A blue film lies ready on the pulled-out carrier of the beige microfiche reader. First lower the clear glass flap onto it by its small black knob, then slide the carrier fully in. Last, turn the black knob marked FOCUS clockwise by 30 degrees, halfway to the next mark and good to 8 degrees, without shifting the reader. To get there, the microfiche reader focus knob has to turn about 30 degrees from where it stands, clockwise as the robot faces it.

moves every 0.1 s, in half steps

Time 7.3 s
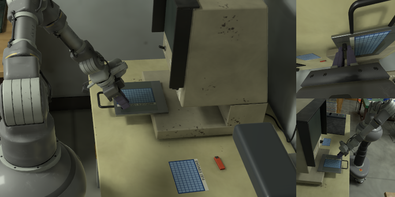C538 R496785606553585508485500599014e420667580

hold
R498504500500500500500
hold
hold
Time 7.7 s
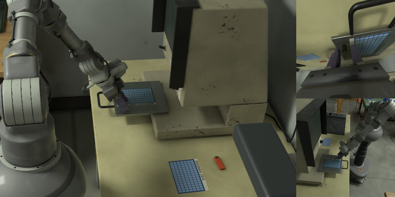C538 R495786606553585508484500599035e420667580

R498496498
R481480496
R461464497
R437464512
R421478529
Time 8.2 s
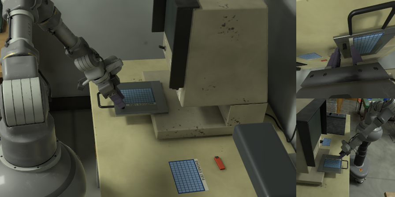C538 R490781606553585508485500599035e415663578

R411492544
R406500551
R405512545
R406526537
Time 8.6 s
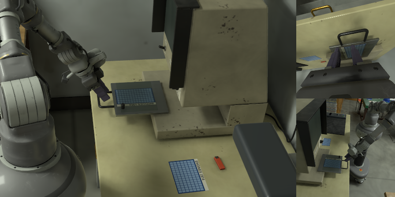C538 R474781614553585508485500599035e402665575

R417544527
R434556519
R463566511
R493564505
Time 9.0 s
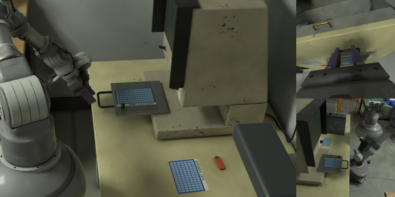C538 R462789619553585508485500599035e394675574

R521546505
R539524507
R560508510
R576500512
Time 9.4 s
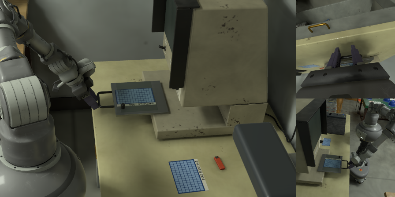C538 R467796620553585508485500599035e399680577

R601498515
R617498519
R628498519
R626496520
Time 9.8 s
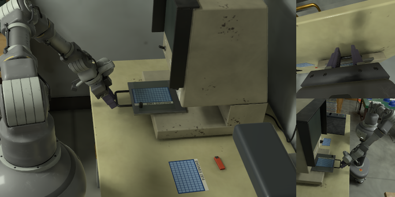C538 R486796623552585508485501599035e414681582

R615496517
R599496515
R576496512
R556496509
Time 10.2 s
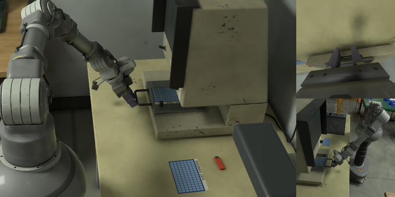C538 R504796625552585507485501599035e430683584

R537498505
R525498503
R512498502
hold
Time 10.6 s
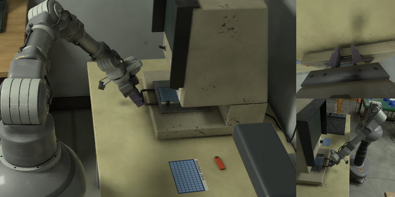C538 R508796626552585508484500599035e434684584

hold
R495472491491494491500
R487448481480488483500
R484426474466480472500
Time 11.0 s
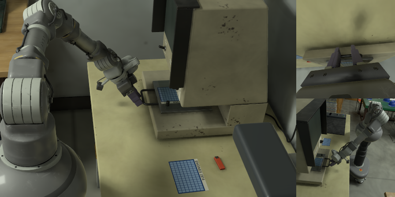C538 R507793624556583504480508598035e429684584

R492412469459474465500e414492491
R498418466452470460500
R506430467450470458500
R513432464448470458500
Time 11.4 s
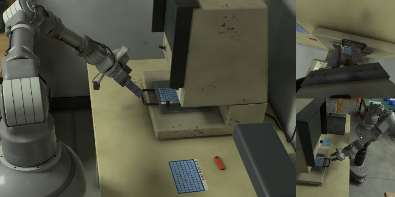C538 R507779619573568495469539587035e415683582

R519434463448470458500
R525440462448470458500
R531444464450470458500
R537448461450470458500
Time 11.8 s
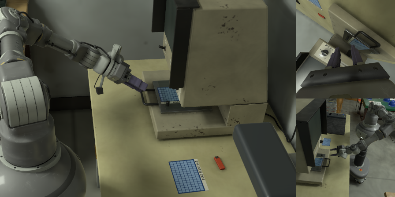C538 R512769612588548492468570564035e404690580

R539452461450470458500
R543454462450468458500
R546458464450468458500
R548462463450468458500
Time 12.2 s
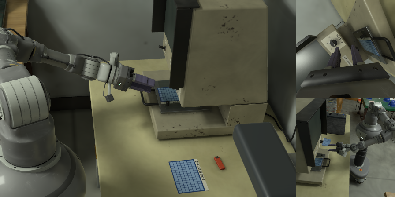C538 R520761606597524499478591535035e395705576

R550464463450470460500
R552468463450470460500
R556472466455472462500
R558480480468480472500
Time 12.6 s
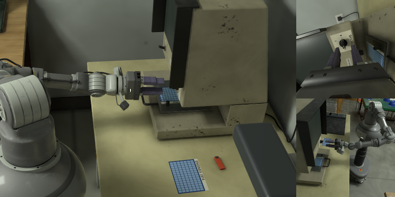C538 R529756600599503512496600505035e393729567

R560490494e544568484
R553496503e545524506
R541500505e538506513
R525500503500498500500e521504507
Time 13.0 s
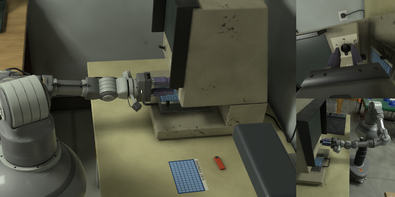C538 R537755600599500515500600500035e400737566

hold
hold
hold
hold
R500500500500500500465
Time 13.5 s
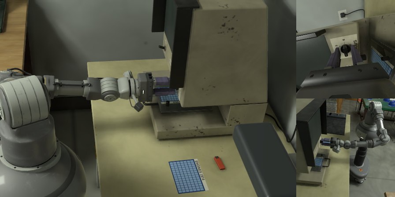C538 R538755600599500515500600500035e401738566

hold
hold
hold
hold
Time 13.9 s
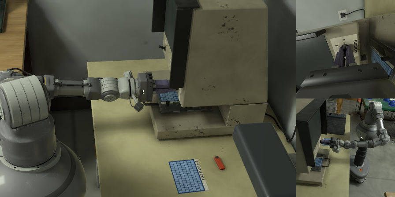C538 R538755600599500515500600500010e401738566

hold
R500500500502500500500
R500500500514500502500
R500500500531500504500
R500500500552500509500e500498500
R500500500566500511500
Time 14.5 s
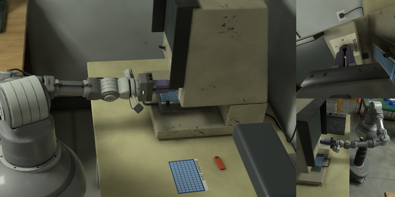C538 R538755600599500515498599516010e401738566

R500500500566500511500e500496502
R500500500556500509500
R500500500535500505500
hold
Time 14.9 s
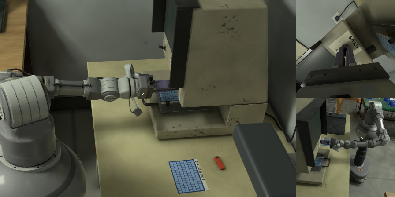C538 R538755600599500515493589546010e401738566

hold
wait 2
R500500500498500500525
hold
hold
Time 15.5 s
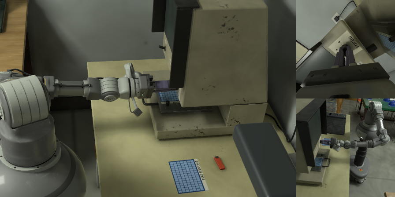C538 R538755600599500515492586550010e401738566

hold
hold
hold
R487498496
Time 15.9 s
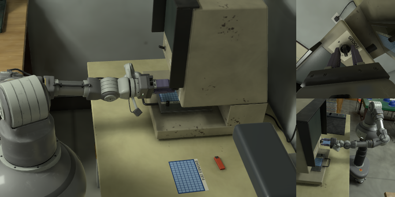C538 R538755600599500515492587549035e401738566

R465500493
R436498488
R409500486e423466480
R403500485
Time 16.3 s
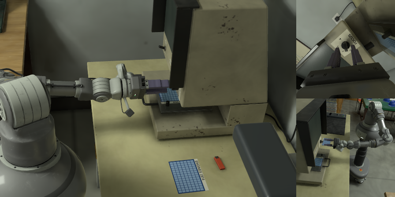C538 R529755599599500516492587549035e393736564

R409500486
R434500489
R463500493
R485500496
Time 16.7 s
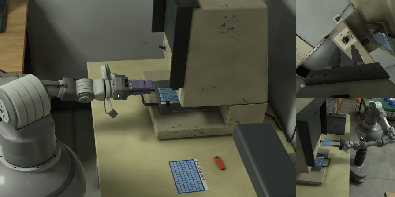C538 R517755597599500516492587549035e383731560

hold
hold
hold
hold
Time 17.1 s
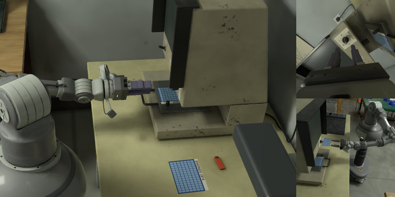C538 R516755597599500515492587549035e382730560

hold
hold
hold
hold
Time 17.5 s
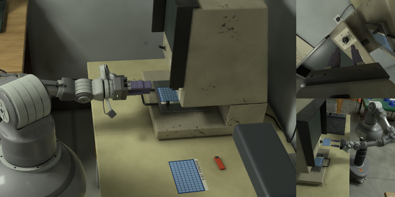C538 R516755597599500515492587549035e382730560

done
